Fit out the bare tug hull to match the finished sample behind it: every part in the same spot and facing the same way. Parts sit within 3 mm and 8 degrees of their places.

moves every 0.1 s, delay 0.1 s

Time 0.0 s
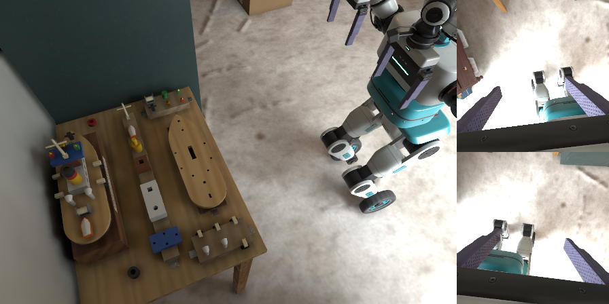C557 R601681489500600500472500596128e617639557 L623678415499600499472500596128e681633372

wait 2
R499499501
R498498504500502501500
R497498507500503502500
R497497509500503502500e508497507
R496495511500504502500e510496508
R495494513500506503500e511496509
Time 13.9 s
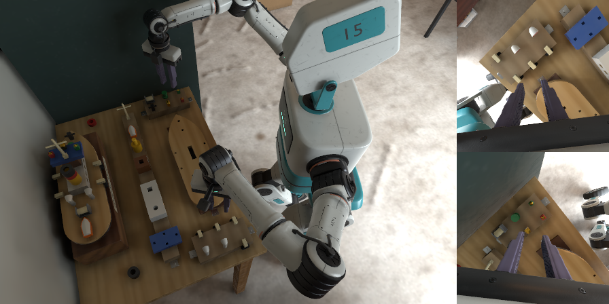C557 R444722466500600500587500452035e511657499 L493725340500600500401500517034e540656281

R481516493500518501500 L498522491500482500500e500512493
R482515494500518501500 L498522491500481500500e498516493
R482515493500518501500 L498522491500481500500e499515493
R482516492500518500500 L498522492500482500500e500512494
R482516493500518500500 L498520493499484500500e498513495
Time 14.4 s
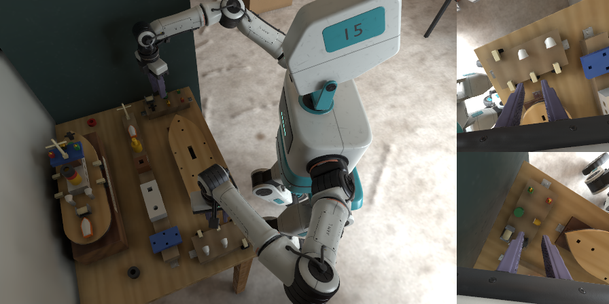C557 R433731462500600500566500425035e503663490 L492737335500600500402500482034e539664277

R482517494500518501500 L499518495499486500500e498513495
R485517495500516501500 L499511497500491500500e499509497
R490514496500513501500e492515493 Le500504498
R495509498501507500500e496511497
Re499504500
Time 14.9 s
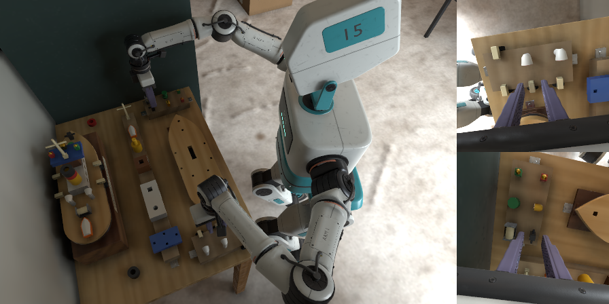C557 R425739458500600500539500408035e497670481 L491745332500600500408500462034e539669275

R499499500500500501500
hold
hold
R500500500
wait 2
L501507501500500500488
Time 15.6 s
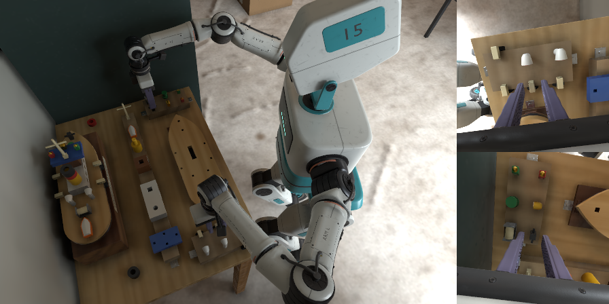C557 R425740458500600500538500407035e496671481 L491745332500600500407500462034e539669275

L502513502
L502512502
L501506500
L500502500
hold
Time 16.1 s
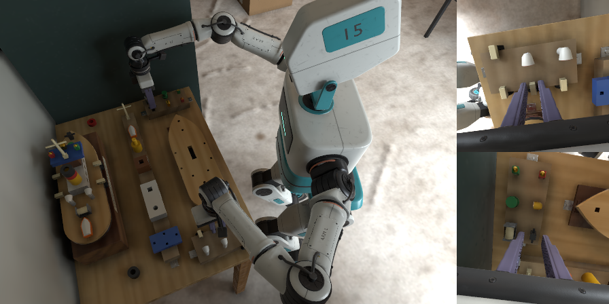C557 R425740458500600500538500407035e496671481 L492749333500600500407500462022e538670275

hold
L500500500500500500478
hold
hold
hold
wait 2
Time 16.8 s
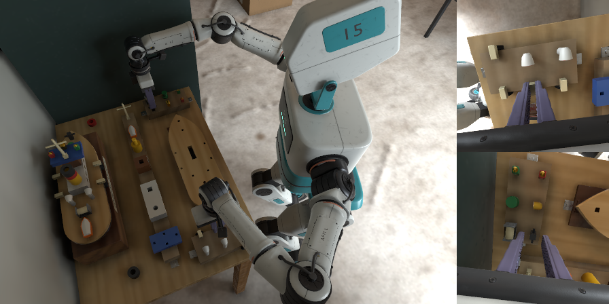C557 R425740458500600500538500407035e496671481 L492749333500600500407500462011e538670275

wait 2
L500492500
L500483500
L500473501500503500500
L499468504500507500500
L498470513500513500500
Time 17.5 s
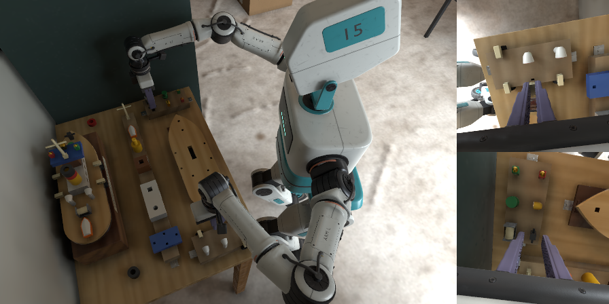C557 R425740458500600500538500407035e496671481 L492740333500600500406500465011e539669275

L497475522500517499500e487481516
L495482528500519499500
L494488533501519499500
L495494535501518499500
L495496535501518500500
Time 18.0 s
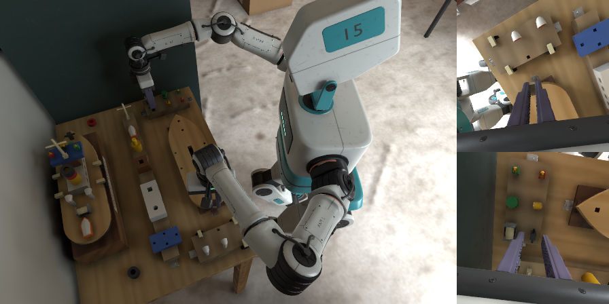C557 R425740458500600500538500407035e496671481 L490730347502600500400502497011e531660283

L495498535502519500500e479492524
L494500535502519500500e480493525
L494501536501518500500
L495501536501518500500
L495501535502519500500
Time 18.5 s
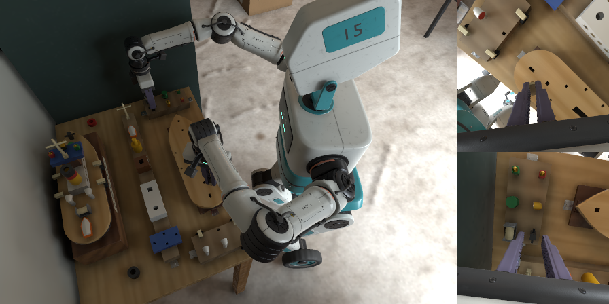C557 R425740458500600500538500407035e496671481 L487729367502600500405502532011e519656297

L494502535502519500500
L494502535501519500500
L495502536501518500500e484501531
L495501535502518500500e487501530
L494501535502519500500e487504530
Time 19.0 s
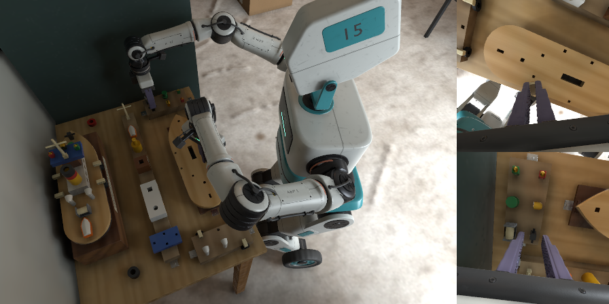C557 R425740458500600500538500407035e496671481 L484730386504600501422502563011e508657314

L494501535502519500500e487506531
L495502535502518500500e489506532
L495503535502518500500
L495504534502518500500
L496506528501515500500
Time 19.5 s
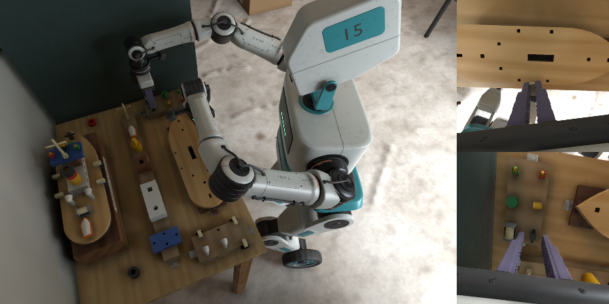C557 R425740458500600500538500407035e496671481 L481731405505600502449501586011e502660331

L497507520501512501500
L498506510
hold
L500500499500500500500
hold
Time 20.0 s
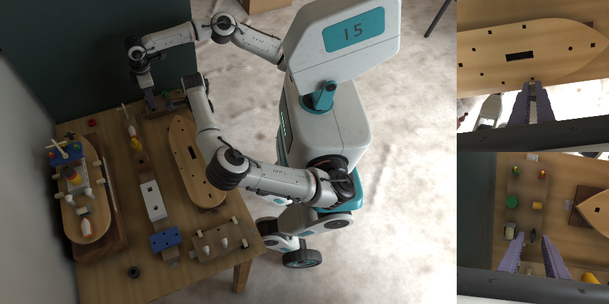C557 R425740458500600500538500407035e496671481 L480734412505600502462500593011e500664340

hold
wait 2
L499507500
L499513501
L500514501
L500509500
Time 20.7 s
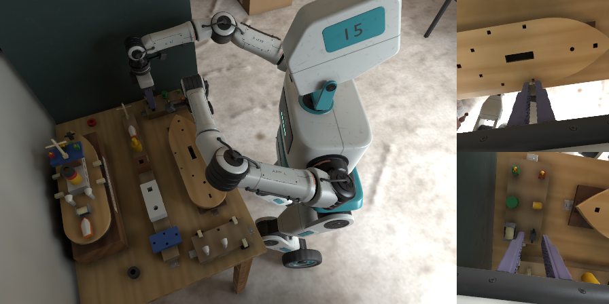C557 R425740458500600500538500407035e496671481 L479736412505600502462500593011e499665340

L500506500
L500505500
L500505500
L500505500
L500505500
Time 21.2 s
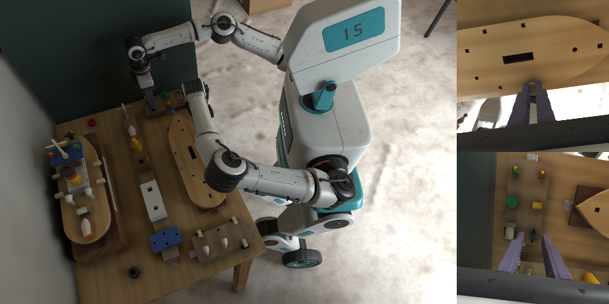C557 R425740458500600500538500407035e496671481 L479740412505600502462500593011e499667340

hold
L500505500500500500500
hold
L499500500
L499502500
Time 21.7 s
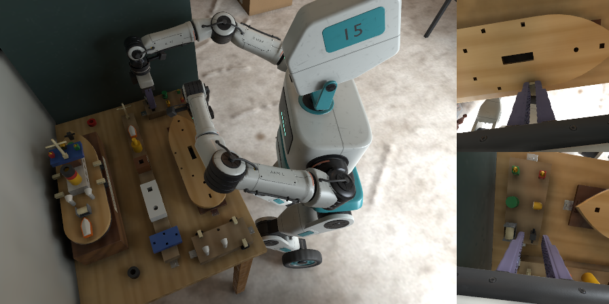C557 R425740458500600500538500407035e496671481 L480741412505600502462500593011e498667340

L499505500500500500510
hold
hold
hold
hold
